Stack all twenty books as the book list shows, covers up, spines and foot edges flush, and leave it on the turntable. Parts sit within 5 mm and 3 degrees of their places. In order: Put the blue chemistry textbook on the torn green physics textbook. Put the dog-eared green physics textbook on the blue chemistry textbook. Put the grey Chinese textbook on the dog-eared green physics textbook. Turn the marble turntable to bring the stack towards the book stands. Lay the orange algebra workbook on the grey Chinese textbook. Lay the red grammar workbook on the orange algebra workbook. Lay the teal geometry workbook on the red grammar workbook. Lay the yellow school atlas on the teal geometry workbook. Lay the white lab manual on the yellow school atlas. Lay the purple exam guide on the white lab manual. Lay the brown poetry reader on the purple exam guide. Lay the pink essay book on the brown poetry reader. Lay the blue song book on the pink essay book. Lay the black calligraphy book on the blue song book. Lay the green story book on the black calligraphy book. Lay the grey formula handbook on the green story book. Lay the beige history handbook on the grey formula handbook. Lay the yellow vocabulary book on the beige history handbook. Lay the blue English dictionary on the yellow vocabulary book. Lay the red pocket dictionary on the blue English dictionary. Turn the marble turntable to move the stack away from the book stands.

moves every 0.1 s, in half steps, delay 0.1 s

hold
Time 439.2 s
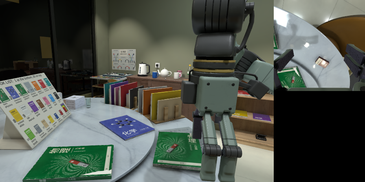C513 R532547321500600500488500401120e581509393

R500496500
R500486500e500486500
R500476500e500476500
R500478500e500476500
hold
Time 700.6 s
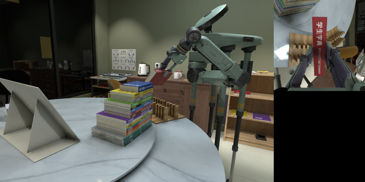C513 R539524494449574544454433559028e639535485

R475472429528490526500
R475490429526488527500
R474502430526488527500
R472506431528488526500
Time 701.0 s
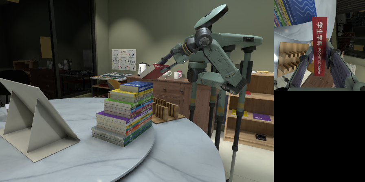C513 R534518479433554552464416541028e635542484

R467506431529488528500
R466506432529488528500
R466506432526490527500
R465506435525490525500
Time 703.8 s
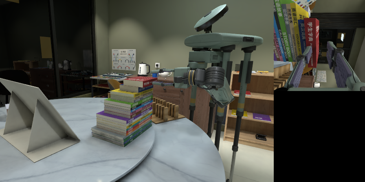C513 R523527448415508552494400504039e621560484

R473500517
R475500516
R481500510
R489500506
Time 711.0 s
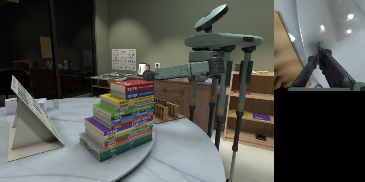C513 R505593505474596493407473473000e607518485

R525510432
R523510433
R522510431
R520510432
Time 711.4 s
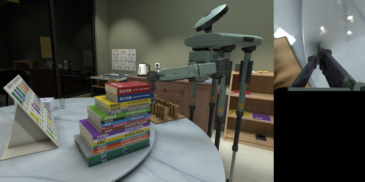C513 R510593493474596493407473473000e614519484

R518510431
R515510431
R512510430
R510510431
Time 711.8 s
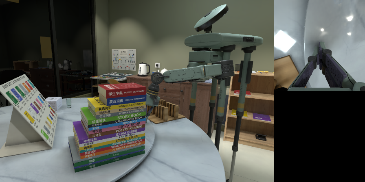C513 R514593478474596493407474473000e619522484

R509510432
R508510430
R505510429
R503510430
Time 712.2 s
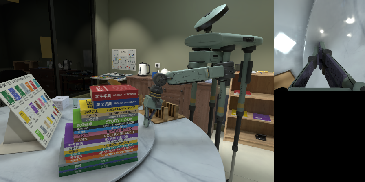C513 R515593466475596493407474473000e619524483

R501510429
R499510430
R498510433
R497510436
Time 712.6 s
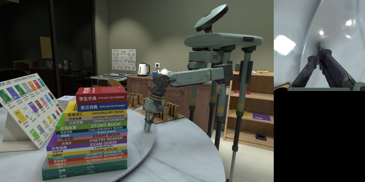C513 R515593452475596493407474473000e617526483

R495510439
R494510446
R495510453
R494510460
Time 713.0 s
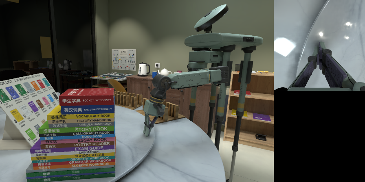C513 R514593440475596493407474473000e611529482

R494510464
R496510471
R497510477
R498510483
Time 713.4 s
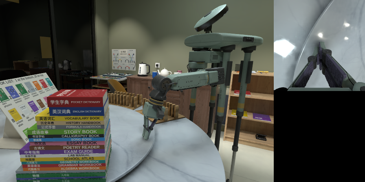C513 R512593433474596493407473473000e606530482

R498510488
R500510491
R501510493
hold
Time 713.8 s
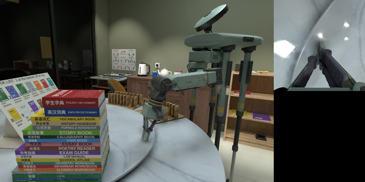C513 R512593430475596493407474473000e604531483

hold
R502510499
R504510503
R503510505
R504510512
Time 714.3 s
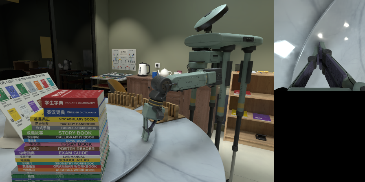C513 R512593430474596493407473473000e604531483

R507510517
R508510523
R509510525
R507510526
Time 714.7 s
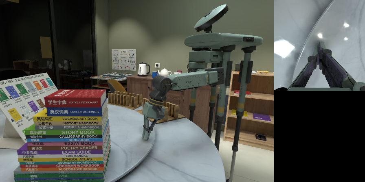C513 R512593433474596492408473473000e606530482

R507510521
R505510518
R504510512
R503510510
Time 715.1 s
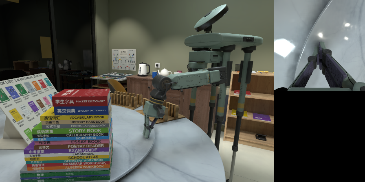C513 R513593437474596493408473473000e610529482

hold
R503510505
hold
hold
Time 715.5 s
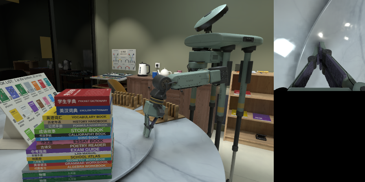C513 R514593438474596492408473473000e610529482

hold
R502488499
R504464500502500499540
R519434497500500500540
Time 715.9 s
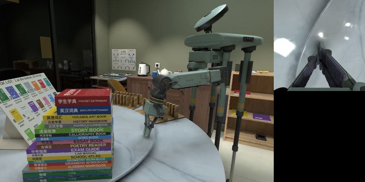C513 R514591438475596493407474473000e611529482

R540418494500500500540
R566420487500500500540
R583432485500500500540
R589438484500500500540
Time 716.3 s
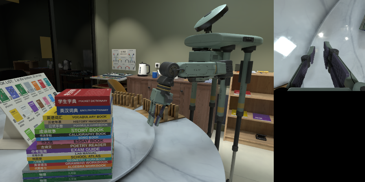C513 R523576437475596492408474473027e617521484

R583444485502502499539
R564456488
R549468490
R525484496
